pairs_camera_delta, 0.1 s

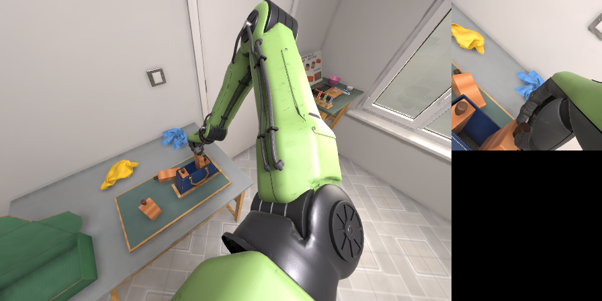R -128 4 697, -2 62 79, -73 -54 40, 9, tips 16 34 124, 24 58 125, 7 57 125, -10 43 56. Base. Head -49 49. Camera 756, 0 -66 -75

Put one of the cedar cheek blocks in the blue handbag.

position x=+0 y=+4 z=+4 rotation rx=-0.5 ry=+0.6 rz=-0.5 grip=-9 thumb thumb_x=+1 thumb_y=+15 thumb_z=-5 index index_x=-2 index_y=-8 index_z=-2 middle middle_x=-1 middle_y=-7 middle_z=-3 ring ring_x=+0 ring_y=-1 ring_z=+0 | base forward=+0 left=+0 turn_left=+0.0
